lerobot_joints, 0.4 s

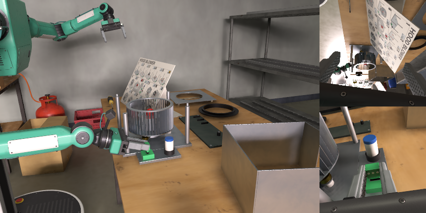R joints -17 33 8 105 -154 19 8, 558 -468 56, 94 -1 -33, -1 -100 0, 23. L joints 70 68 -53 101 113 -83 -60, 575 336 384, 14 -59 -79, 99 1 16, 110. Torso joints 711. Base. Camera 405 -1223 439, 26 92 -30, 96 -28 -3
{"right_j1.pos": -17.4, "right_j2.pos": 32.8, "right_j3.pos": 7.5, "right_j4.pos": 105.3, "right_j5.pos": -154.0, "right_j6.pos": 18.7, "right_j7.pos": 7.7, "right_grip.pos": 21, "left_j1.pos": 70.4, "left_j2.pos": 67.8, "left_j3.pos": -52.8, "left_j4.pos": 100.7, "left_j5.pos": 112.6, "left_j6.pos": -83.0, "left_j7.pos": -59.6, "left_grip.pos": 100, "t1.pos": 710.8, "forward.pos": 0.0, "left.pos": 0.0, "turn_left.pos": 0.0}

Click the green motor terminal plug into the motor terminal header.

{"right_j1.pos": -16.8, "right_j2.pos": 31.1, "right_j3.pos": 7.9, "right_j4.pos": 103.5, "right_j5.pos": -149.7, "right_j6.pos": 18.2, "right_j7.pos": 1.6, "right_grip.pos": 0, "left_j1.pos": 70.4, "left_j2.pos": 67.7, "left_j3.pos": -52.9, "left_j4.pos": 100.6, "left_j5.pos": 112.6, "left_j6.pos": -83.1, "left_j7.pos": -59.6, "left_grip.pos": 100, "t1.pos": 710.7, "forward.pos": 0.0, "left.pos": 0.1, "turn_left.pos": 0.0}
